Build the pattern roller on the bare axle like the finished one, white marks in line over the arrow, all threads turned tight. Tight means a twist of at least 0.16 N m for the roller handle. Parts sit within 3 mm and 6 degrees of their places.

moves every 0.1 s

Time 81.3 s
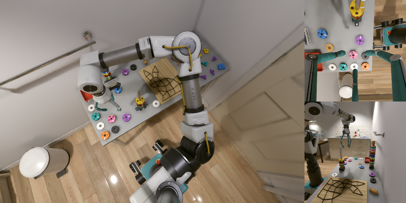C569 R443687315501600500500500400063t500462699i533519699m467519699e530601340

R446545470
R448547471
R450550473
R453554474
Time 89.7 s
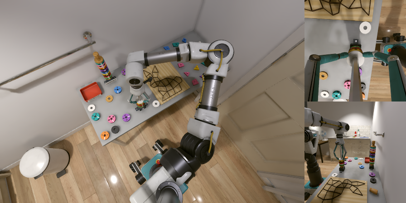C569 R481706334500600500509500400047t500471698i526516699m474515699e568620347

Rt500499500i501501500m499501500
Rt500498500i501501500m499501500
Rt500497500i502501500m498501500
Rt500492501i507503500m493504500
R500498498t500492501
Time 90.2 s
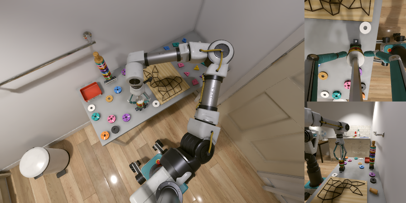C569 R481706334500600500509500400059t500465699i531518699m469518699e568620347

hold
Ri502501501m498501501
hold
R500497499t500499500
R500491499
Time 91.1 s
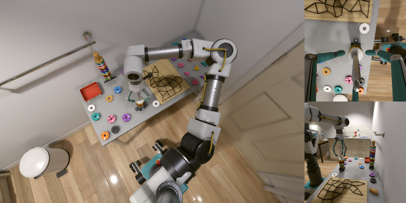C569 R481693334500600500509500400066t500461699i534520700m466520700e569617346

R500422497500498499500
R498425499500497500500
R496435501500497500500
R492450504
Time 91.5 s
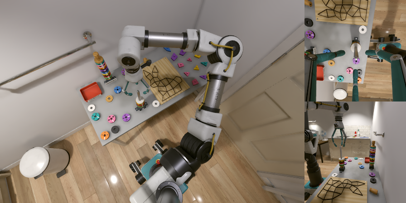C569 R480670335500600500512500401066t500461699i534520700m466520700e568609342

R486466508
R474484516500498499500e477490500
R460499527500497500500e464495504
R449515535501496500500e455502508
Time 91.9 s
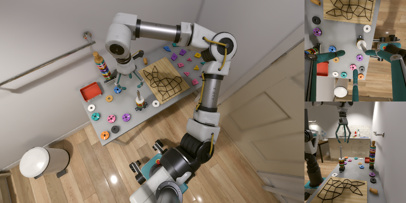C569 R471664341500600499515499401066t500461699i534520700m466520700e560605342

R445529539501496500500e450509510
R446540538501496500500e450516511
R449548535501496500500e453522511
R453555532501496501500e456526511
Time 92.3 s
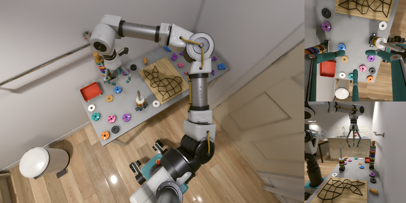C569 R454678354501600499520499402066t500460699i534520700m466520700e544608345

R458561529501496501500e461529510
R464566525501496501500
R469570522501497501500
R475573517501497501500
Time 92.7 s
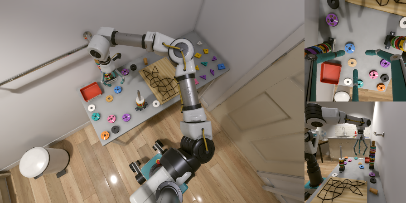C569 R442700363501600499524499403066t500460699i534520700m466520700e530618348

R481574513
R488567507501498501500
R493553504
R497534501
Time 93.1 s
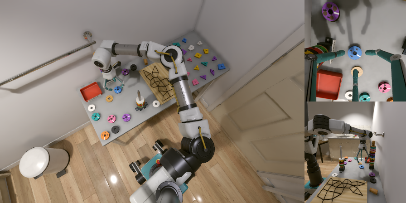C569 R438722366501600500526500403066t500460699i534520700m466520700e524630350

R499517499
hold
hold
hold
hold
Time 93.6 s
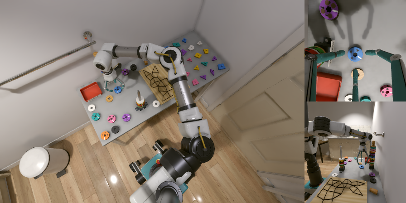C569 R437725366500600500526500403066t500460699i534520700m466520700e523632351

R500509499
R500519499e497510501
R501526499e496512501
R500524499
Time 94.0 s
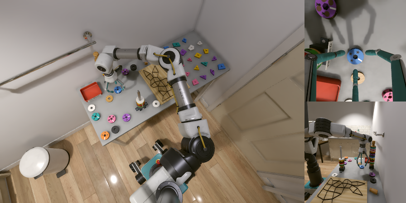C569 R437731366500600500526500403066t500460699i534520700m466520700e523634351

R500519498
R500513498500500501500
hold
hold
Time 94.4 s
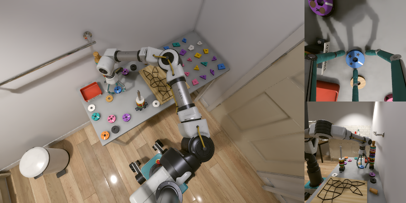C569 R437736366500600500526500403066t500460699i534520700m466520700e522637351

hold
hold
Rt500504501i495497500m504497500
hold
Rt500505501i495497500m505497500
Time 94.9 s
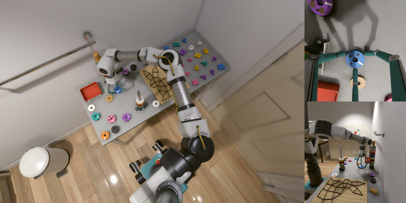C569 R437736366500600500526500403058t500464700i530517700m469518700e522637351

Rt500505500i496498500m504497500
Rt500506498i493496498m507496498
Rt500503500i498499500m502499500
R500493499t500501500
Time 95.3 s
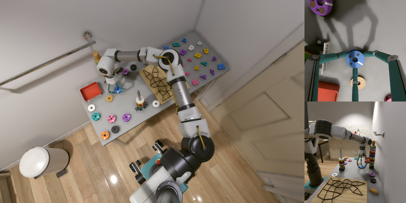C569 R437736366500600500526500403052t500468700i527516700m472516700e522637351

R500484498t500503499i496497499m505497499
R500466498t500508498i489493497m511493497
R500446498t500510497i486492496m514492496
R500429499t500509498i487493497m512493497
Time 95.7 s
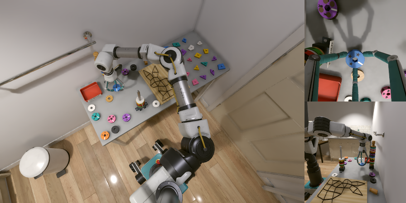C569 R437725366499600500526500403049t500469699i526515699m473515699e524633351

R502421498
R506419494i488493497
R512420489500499499500t500508499i489493497e514464491
R521424483500496499500e521466492
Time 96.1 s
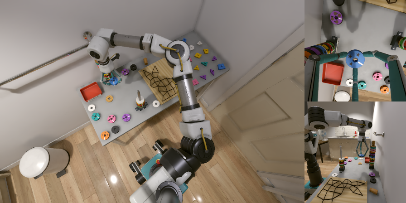C569 R440698364499600500526500404049t500469699i526515699m473515699e528621348

R530428477500492499500e530467492
R539435471500488500500i490494497m511494497
R546442466500486500500t500507499i490495498m510495498
R551450462500484499500t500506499i491495498m509495498
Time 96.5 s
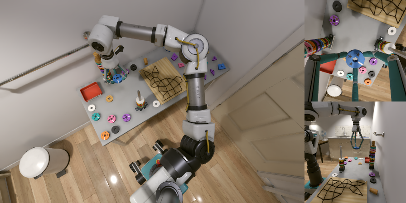C569 R453677355499600501539501408049t500469699i526515699m473516699e540610346

R555458458499484499500i492495498m508495498
R559467456499484499500t500505499i492496498m508496498e555494494
R561477454499485499500i493496498m507496498e557500494
R556488458500488499500e551504494
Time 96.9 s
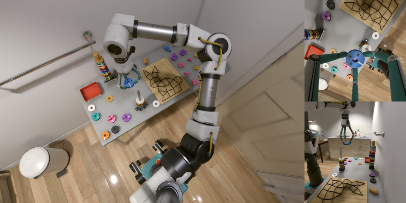C569 R472666341499600500555501416050t500469699i527516699m473516699e558607344

R544497466500491499500i492495498m508496498e540508496
R528502478t500506499i491495498m509495498
Rt500507499i490494498m510494498
R504501495499499499500
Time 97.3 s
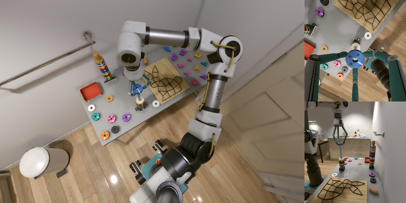C569 R481667334499600501560501420049t500469699i526515699m473515699e568609342

hold
R500499498t500506499i492495498m509495498
Rt500505499m508496499
Ri494496499m507497499
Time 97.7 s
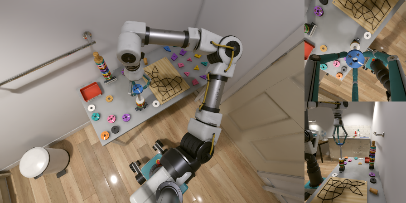C569 R481667334500600500560500420049t500469699i526515699m473516700e568609342

Rt500504499
R499501499i494497499m506497499
R499506499500499500500i494497499
R499511499
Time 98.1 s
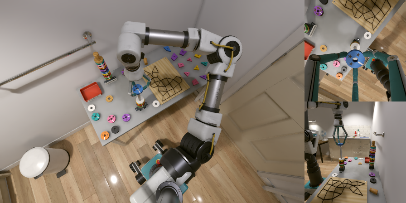C569 R481668334500600500561500420050t500469699i527516700m473516700e568609343

R499513499m507496498
R500513499i493496498
R500513498
R500515498
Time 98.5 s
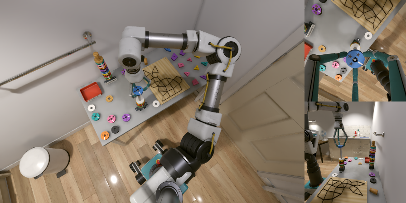C569 R481673334500600500561500421050t500469699i527516699m473516699e569611344

R499517498t500506499i492495498m508495498
R499524499i491495498m509495498
R500533499t500507499e504514505
R500542498t500506499e504516506
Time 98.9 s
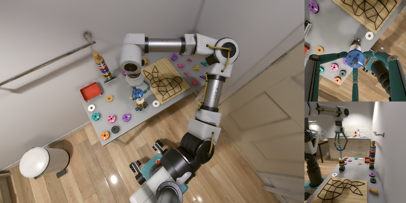C569 R481682334500600500561500421049t500469699i526516699m473516699e569614345

R500548499i492495498m508495498e504516506
R500546498t500504499i493496498m508496498e503516506
R500540498m507496498e503516506
R500531498i494496498
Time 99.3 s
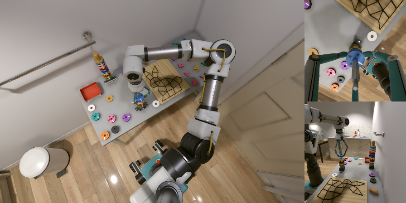C569 R481697334500600500561500421050t500469699i527516699m473516699e569619347

R500523498t500506499i492495498m508495498
R500515498t500508499i489494498m511494498
Rt500509498i488493497m512493497
hold
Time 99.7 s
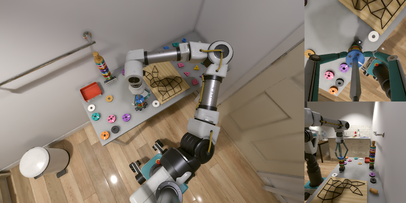C569 R481703334500600500561500421049t500469699i526515699m473516699e568622348

R500499499t500507499i490494498m510494498
Rt500506499i491495498m509495498
Rt500505499i492496498m508496498
Rt500504499i494497499m506497499
Rt500501500i498499500m502499500
Rt500499500i501500500m499500500
Rt500499500i501500500m499501500
Rt500498500i502501500m499501500
Rt500498500i502501500m498501500
Rt500495500i505503500m495502500
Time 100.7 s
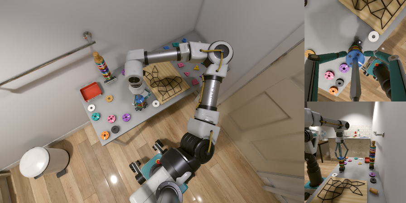C569 R481703334500600500561500421055t500466699i529517700m471517700e568622348

Rm496502500
hold
Rm499501500
Rt500499500
R500497499
R500495499
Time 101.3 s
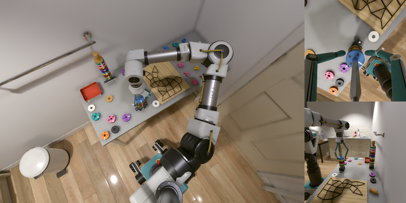C569 R481703334500600500561500421064t500462699i533519700m467519700e568622348

R499486499
R500475498
R500454498500499500500
R500437498500498500500e504479491
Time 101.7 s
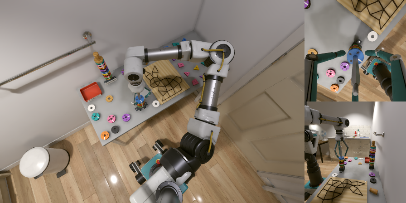C569 R481696334500600500561500421064t500462699i533519700m467519700e569620347

R498428497500497500500
R496430494500497500500
R488443487500496500500
R479458479
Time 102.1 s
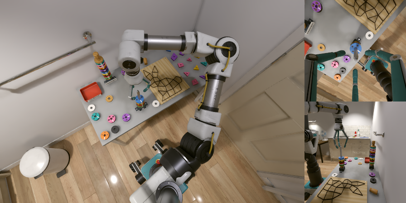C569 R480673333499600500564500423064t500462699i533519700m467519700e567612344

R464475465501496500500e462476495
R452490453501496500500e449475494
R445507446500495500500e440481495
R444521445500495500500e436488495
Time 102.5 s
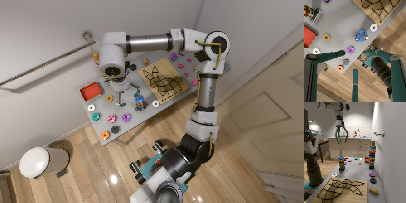C569 R466668320500600500567501426064t500462699i533519700m467519700e551603342

R448536448500495500500e437498497
R452546452500495500500e439504497
R458556457499495501500e443512498
R464563462499495501500
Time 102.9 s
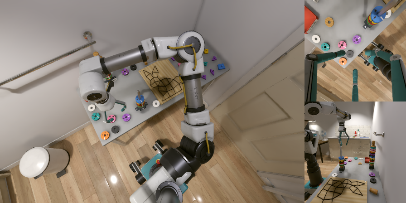C569 R450682304501600501572500430064t500462699i533519700m467519700e530602341

R471569469499495501500
R476573475500495501500
R482576482500496501500
R488575487500497501500e468535504
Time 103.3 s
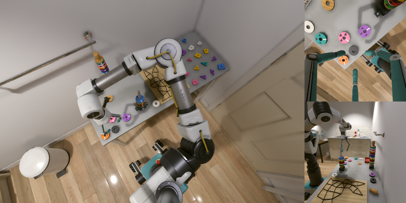C569 R441706296501600500575500434064t500462699i533519700m467519700e514611341

R493563491e477529503
R497546495
R499526497
hold
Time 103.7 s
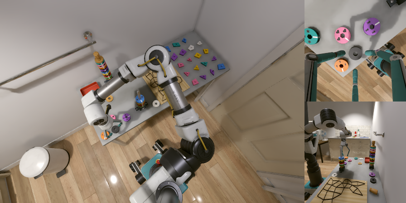C569 R439724294500600500576500435064t500462699i533519700m467519700e507619341

hold
hold
R500499499
hold
R500505499
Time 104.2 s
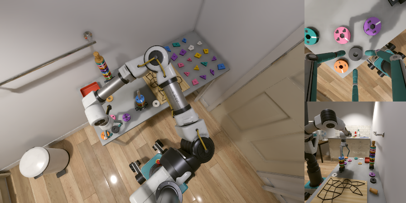C569 R439725294500600500576500435064t500462699i533519700m467519700e507620341

R501516499500499500500
R501524499
R500527499
R500522499
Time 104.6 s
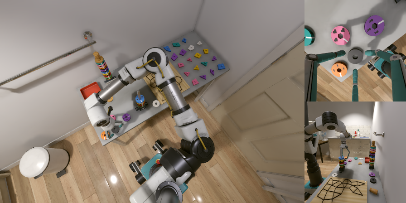C569 R439732294500600500577500436064t500462699i533519700m467519700e505623342

R500517498
R500510498
R500505498
hold
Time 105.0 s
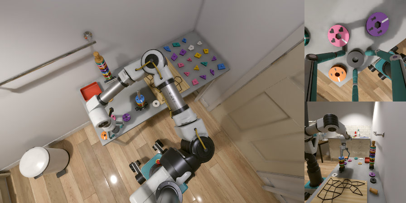C569 R439737294500600500577500436064t500462699i533519700m467519700e504626342

hold
R500499499
hold
Rt500502500i498499500m502499500
Rt500508500i496497500m504498500
Rt500510500
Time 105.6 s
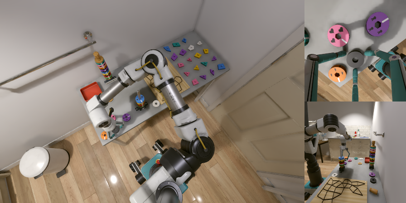C569 R439737294500600500577500436056t500467699i530517700m469518700e504626342

Rt500505500i496497500m504497500
Rt500503500i495498500m504497500
Ri496498500m504497500
Rt500505499i494497499m506497499
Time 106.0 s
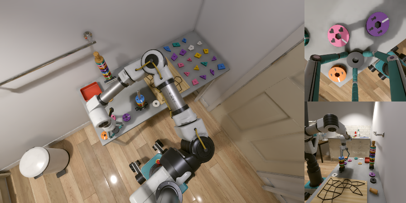C569 R439737294500600500577500436048t500471699i527515700m473515700e504626342

Rt500512497i486492496m514492496
R500497499t500519495i478487493m522488493
R500489499t500516495i480488493m520489493
R500476499t500513497i482490495m518490495
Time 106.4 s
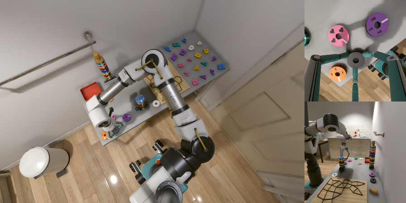C569 R439735294500600500577500436044t500474698i525515699m474515699e504626342

R500455498t500510498i485491496m515491496
R500436499t500509498i486492496m514492496
R501423500t500509498m514493496e522462494
R504418502t500509498i487493496m513494496
